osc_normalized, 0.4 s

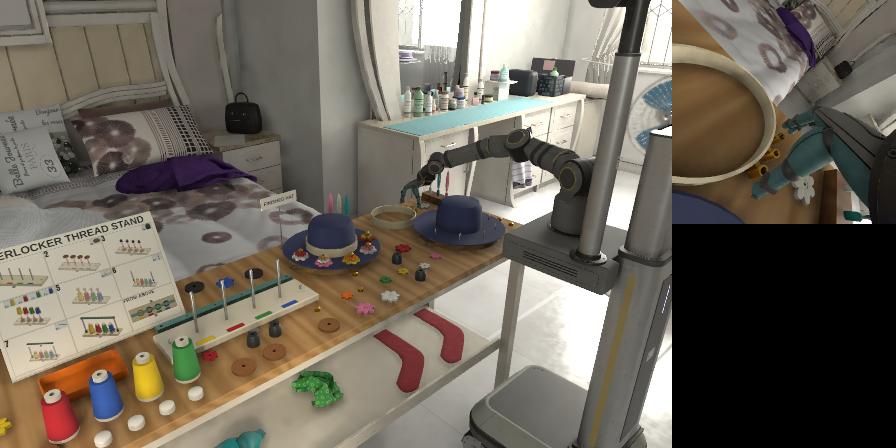R 702 8 44, 0 0 -100, 100 0 0, 81, tips 13 -9 104, 20 86 105, 5 87 105. Base. Camera -565 1409 784, 71 -57 -40, -63 -77 -2

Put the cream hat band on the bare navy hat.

[0.002, 0.001, -0.083, 0.000, 0.000, 0.000, -1.00, 0.000, 0.000, 0.000, 0.000, 0.000, 0.000, 0.000, 0.000, 0.000, 0.000, 0.000, 0.000]
